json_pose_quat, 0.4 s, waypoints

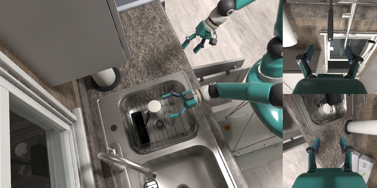R 493 -292 240, 63 6 -77, 76 -22 61, 60. L 688 -73 162, 100 1 -4, -1 100 2, 90. Camera 788 309 1138, -1 -45 -89, -95 28 -13
{"right": {"position": [0.493, -0.292, 0.240], "rotation": [0.188, 0.728, 0.597, 0.281], "gripper": 0.060}, "left": {"position": [0.688, -0.073, 0.162], "rotation": [0.693, 0.002, 0.720, 0.009], "gripper": 0.090}}

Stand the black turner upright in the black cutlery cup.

{"done": true}
